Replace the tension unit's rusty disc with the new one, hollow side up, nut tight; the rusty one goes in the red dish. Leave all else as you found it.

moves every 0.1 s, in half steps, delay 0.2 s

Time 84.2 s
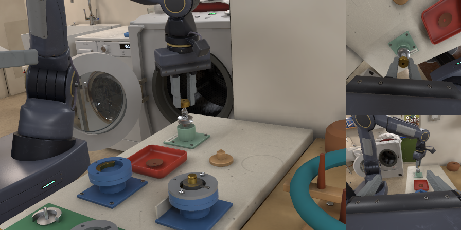C519 R437522403544515588589502455110e353484394 L501569471494599516406500465022e433483481

hold
L499498503487500495500
L501498502476500491500
L499498503483500492500
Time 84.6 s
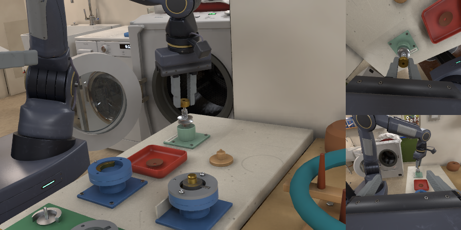C519 R437522402544515589589503455110e353484394 L501569471495599512406500465022e433482484

L498498501495500498500
hold
hold
hold
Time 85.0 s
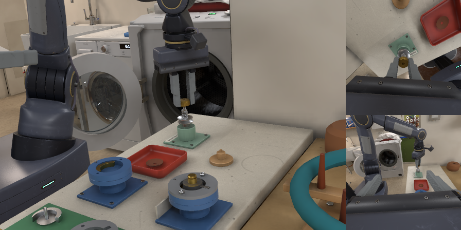C519 R437522402544515588589503455110e353484394 L501569471498600505406500465022e432480488

L498500501
L498502501
L499504503
L499504503
hold
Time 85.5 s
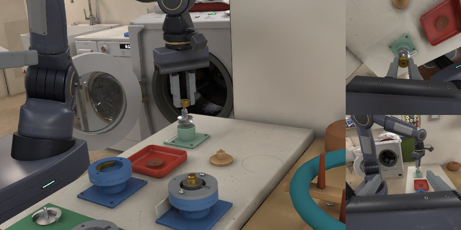C519 R437522403544515588589503455110e353484394 L501569471498600505406500465022e432480488

hold
hold
L498502501
L498504501
L499506503
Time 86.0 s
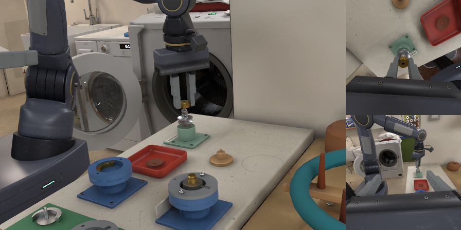C519 R437522403544515588589503455110e353484394 L501570471498600505406500465022e433480488

L498504501
L498504501
hold
hold
L498504501497550499500
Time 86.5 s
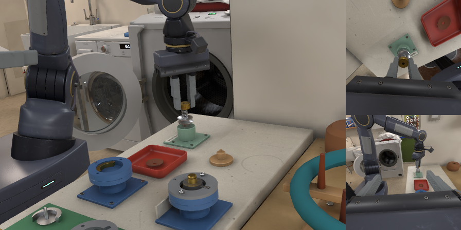C519 R437522403544515589589503455110e353484394 L501571471498600505406500465022e433481487

L498504501496600500500
L499504503496616500500
L499504503494618501500
L498504501495616502500
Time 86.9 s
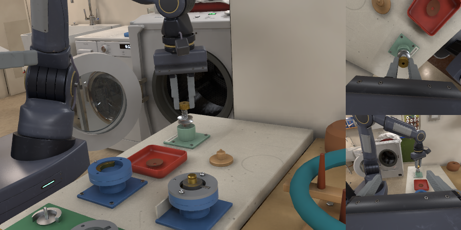C519 R437522402544515589589503455110e353484394 L501571471501600504403500524022e435479496

L498504501495618502500e519500537
L498504501496618502500
L500502500498618501500
L500502500500618500500
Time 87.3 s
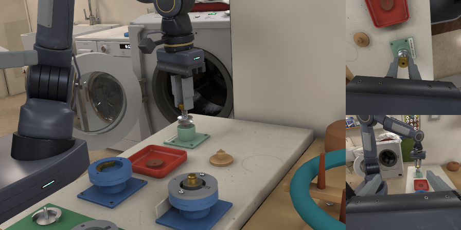C519 R437522403544515588589503455110e353484394 L501571471500600500456500590022e439478505

L500502500500620500500
L500502500500620500500
L500502500500620500500
L500502500500618500500
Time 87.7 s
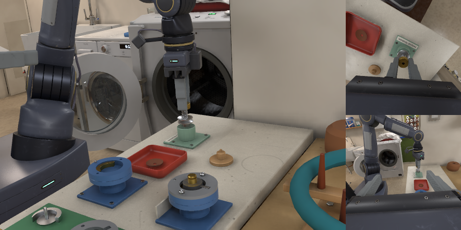C519 R437522403544515589589503455110e353484394 L501571471500600500543500590022e442479511

L500502500501620497500
L500502500501620497500
L499502498501618497500
L499502498501618497500
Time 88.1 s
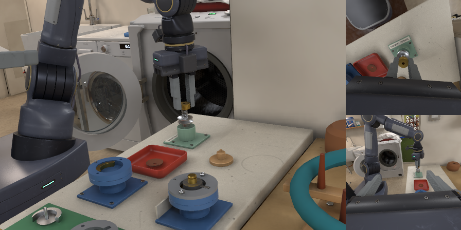C519 R437522403544515588589503455110e353484394 L501571472499600500597501524022e444480515

L499502498501620497500
L499502498499620498500e504502505
L497502499499618498500
L497502499501618497500
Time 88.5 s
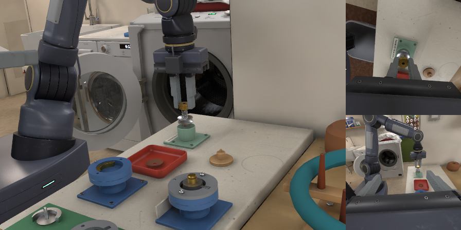C519 R437522403544515588589503455110e353484394 L501571472499600500579501439022e446480517

L497500499501620497500
L497500499500618500500
L497500499500610500500
L498500501500570500500
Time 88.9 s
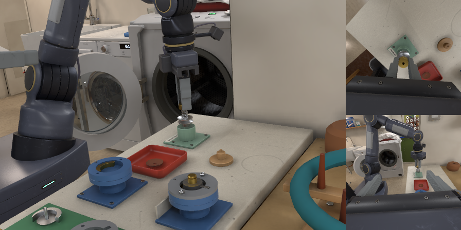C519 R437522403544515588589503455110e353484394 L501571471500600500504500400022e447481519

L498500501500526500500
hold
hold
L498500501500498500510
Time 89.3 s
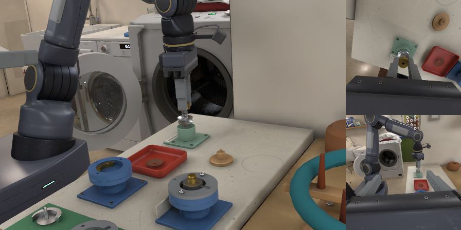C519 R437522403544515588589503455110e353484394 L501571471500600500472500404022e448481520

L498500501500498500509
hold
hold
L498500501
hold
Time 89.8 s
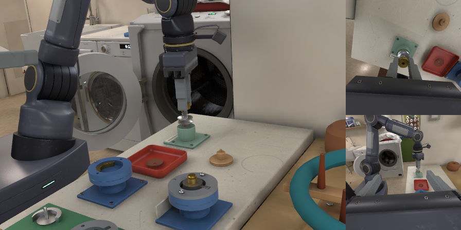C519 R437522403544515588589503455110e353484394 L501571471500600500473500404031e448481520

L498498501499492498500
L498498501500452500500
L499498503500408500500
L498498501500388500500
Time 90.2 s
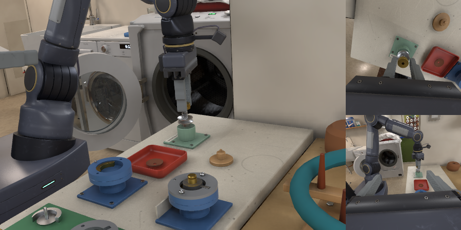C519 R437522403544515588589503455110e353484394 L501571471500600500480500402031e448481520

L498498501498382501500
L498498501498380501500
L499498503500382500500e490496483
L498498501500384500500
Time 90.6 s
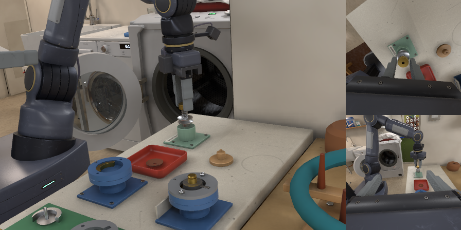C519 R437522403544515588589503455110e353484394 L501571471500600500560500420031e446480518

L497498499498382501500
L499500503498382501500
L499500503500382500500
L498498501500384500500
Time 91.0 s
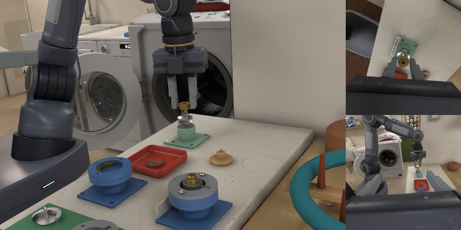C519 R437522403544515589589503455110e353484394 L501571471500600500600500497031e444480515

L498498501498382501500
L498498501498384501500e490496478
L498498501498382501500
L498498501500380500500
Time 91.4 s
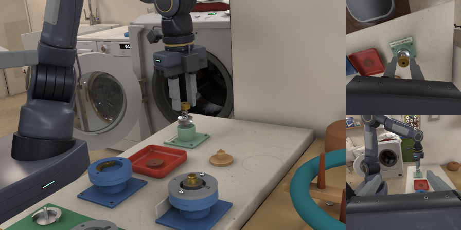C519 R437522403544515588589503455110e353484394 L501571471500600500566500575031e442479512

L499500503500384500500
L498498501498382501500
L498498501498382501500
L498498501498382501500e484500465
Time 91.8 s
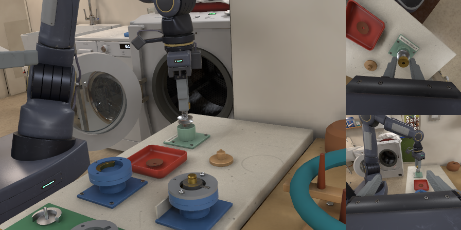C519 R437522403544515588589503455110e353484394 L501571471500600500483500599031e440478508

L498498501498384501500
L498498501500384500500
L499498503500382500500
L499498503498384501500
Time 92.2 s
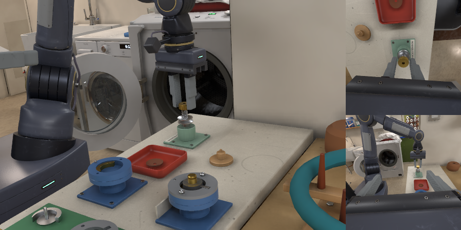C519 R437522403544515589589503455110e353484394 L501571471500600500412500548031e436478500

L498500501498392501500
L498500501500432500500
L499498503500478500500
L499498503
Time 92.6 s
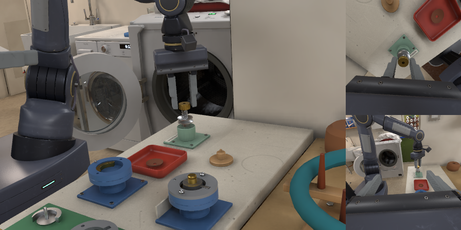C519 R437522403544515589589503455110e353484394 L501571471500600500405500469031e432479492

hold
L498500501500502500469
hold
hold
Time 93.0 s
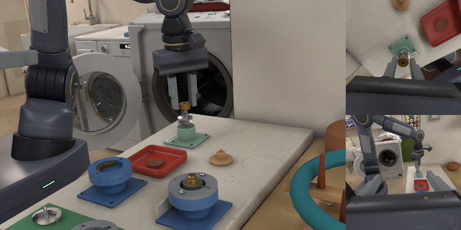C519 R437522403544515588589503455110e353484394 L501570471500600500406500465031e432479492

hold
L498498501
hold
L498498501500508500500
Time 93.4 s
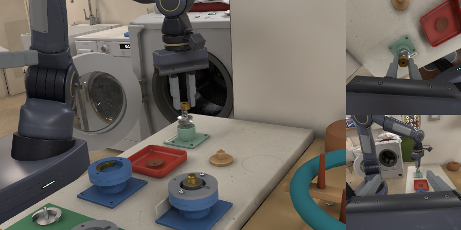C519 R437522403544515588589503455110e353484394 L501571471500600500406500466023e433479492

L498498501500548500500
L498498501500592500500
L498498501500616500500
L498498501500618500500
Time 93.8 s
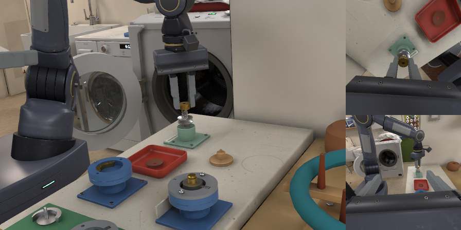C519 R437522403544515588589503455110e353484394 L501571471500600500400500501023e435479497

L498498501500616500500
L498498501499618498500
L498498501499620498500e513500525
L498498501502618499500
